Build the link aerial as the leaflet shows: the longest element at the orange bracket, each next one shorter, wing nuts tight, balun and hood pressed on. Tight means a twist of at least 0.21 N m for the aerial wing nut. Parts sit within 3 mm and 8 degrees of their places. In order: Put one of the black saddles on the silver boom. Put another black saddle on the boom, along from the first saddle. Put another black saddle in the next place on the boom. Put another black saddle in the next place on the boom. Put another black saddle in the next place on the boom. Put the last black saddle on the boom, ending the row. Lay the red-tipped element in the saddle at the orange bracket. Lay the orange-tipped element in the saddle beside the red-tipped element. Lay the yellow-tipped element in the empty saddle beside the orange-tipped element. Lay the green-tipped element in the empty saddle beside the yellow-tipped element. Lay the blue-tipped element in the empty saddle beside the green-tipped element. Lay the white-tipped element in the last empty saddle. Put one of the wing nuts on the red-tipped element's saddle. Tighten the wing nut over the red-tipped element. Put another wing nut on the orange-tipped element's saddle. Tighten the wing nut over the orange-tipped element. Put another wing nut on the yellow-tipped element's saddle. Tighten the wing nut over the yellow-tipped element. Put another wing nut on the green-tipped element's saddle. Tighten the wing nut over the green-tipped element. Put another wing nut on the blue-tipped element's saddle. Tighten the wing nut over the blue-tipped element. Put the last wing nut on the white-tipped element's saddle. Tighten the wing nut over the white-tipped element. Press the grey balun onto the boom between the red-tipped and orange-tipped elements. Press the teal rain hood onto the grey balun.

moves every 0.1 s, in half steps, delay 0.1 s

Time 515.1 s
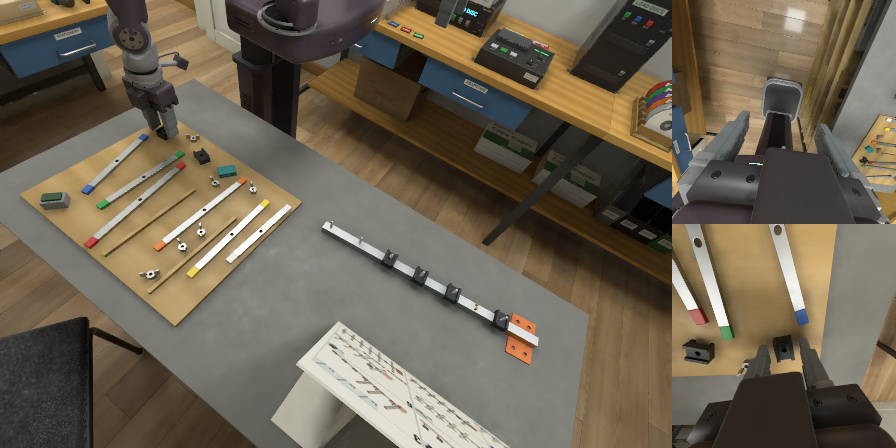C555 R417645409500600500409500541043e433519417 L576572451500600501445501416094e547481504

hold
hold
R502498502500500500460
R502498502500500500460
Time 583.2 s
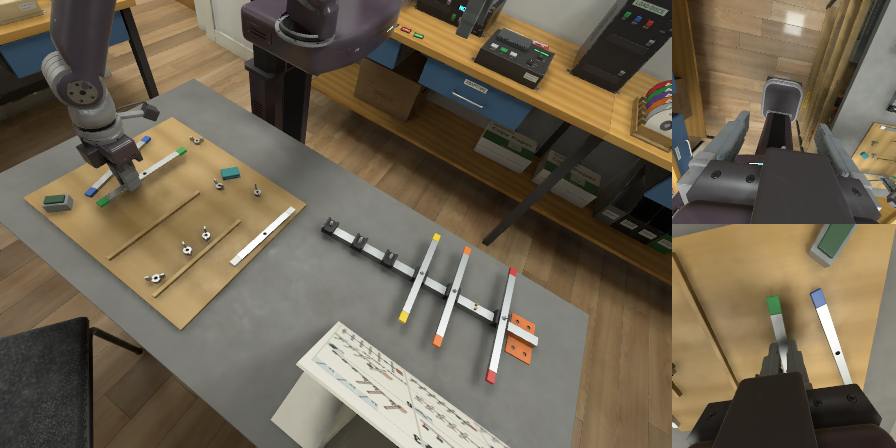C555 R414642364500600500415500553013e445529391 L586572443500600501445501416094e558481497

R578454480
R598478476
R607492473500498498500
R607498473
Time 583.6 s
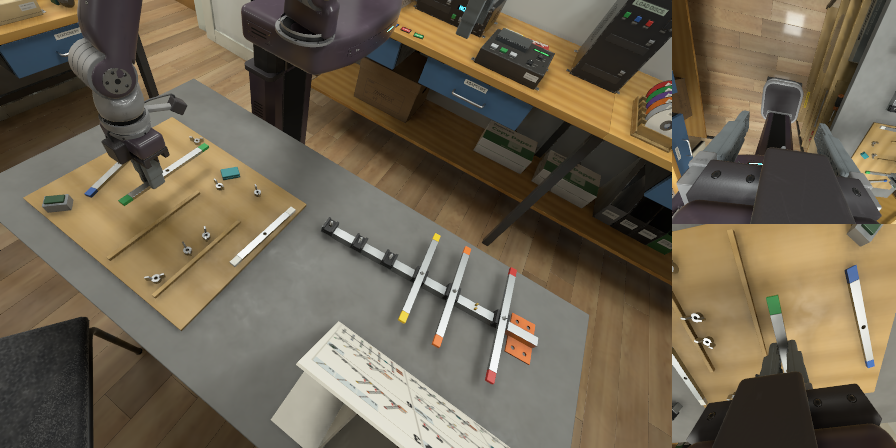C555 R431634359499600500414500552013e455518390 L586572443500600501445501416094e558481497

R609500473500498498500
R609498473
R609498473500498498500
R609498473
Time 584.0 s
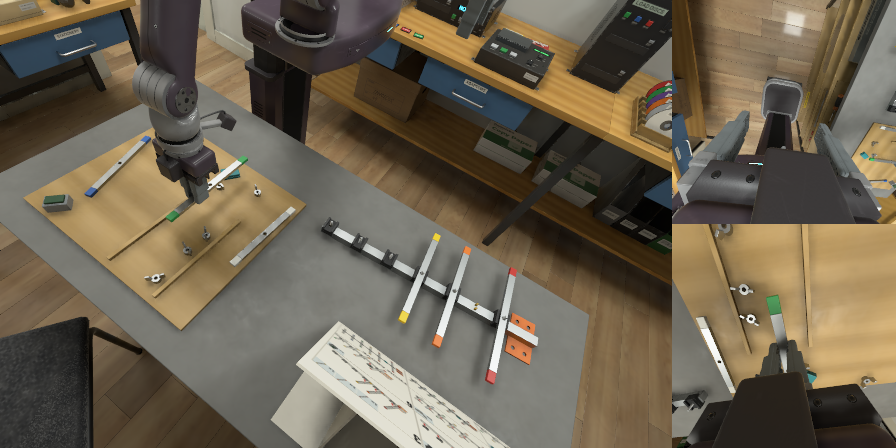C555 R454634353499600500414499550013e469515384 L586572443500600501445501416094e558481497

R609498473500498498500
R609498473
R608498475498498496500
R608498475498496496500
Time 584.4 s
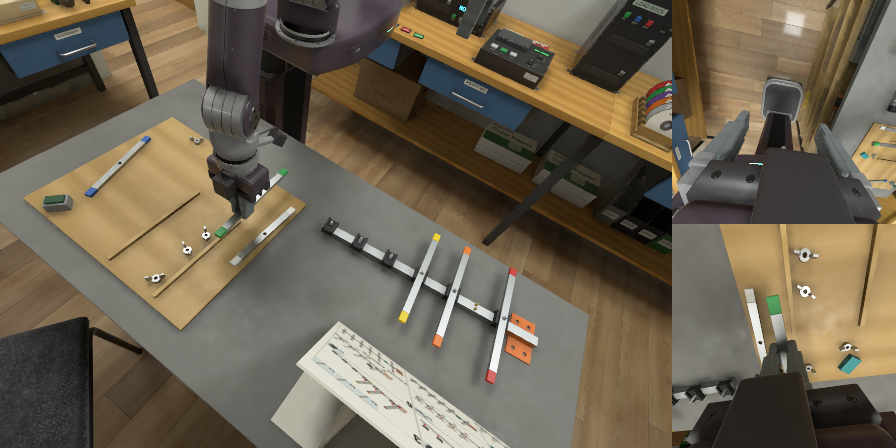C555 R477634347499600500413499549013e483515380 L586572443500600501445501416094e558481497

R609498473
R609498473
R608498475500498498500
R609498473
